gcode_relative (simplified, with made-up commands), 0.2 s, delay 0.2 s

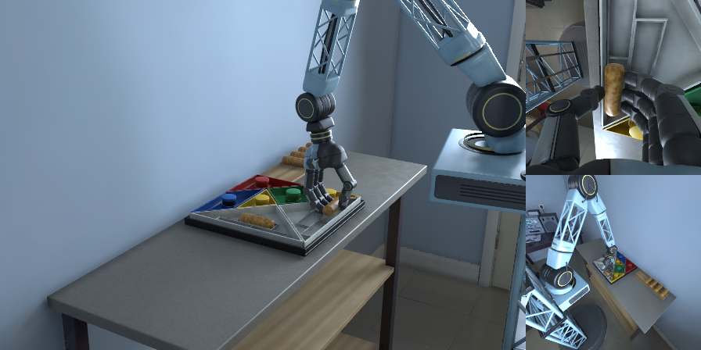R 458 11 59, -24 4 -97, 96 -16 -24, 27, tips 0 -26 176, 30 24 178, 0 24 178, -30 24 178. Camera -6 1749 805, 34 -87 -35, -93 -36 0

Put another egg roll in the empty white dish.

G91 G1 X0.0 Y0.0 Z0.0 A0.0 B0.0 C0.0 S12.0
M100 (thumb) 0.0 -2.3 1.3
M100 (index) 0.0 1.0 0.0
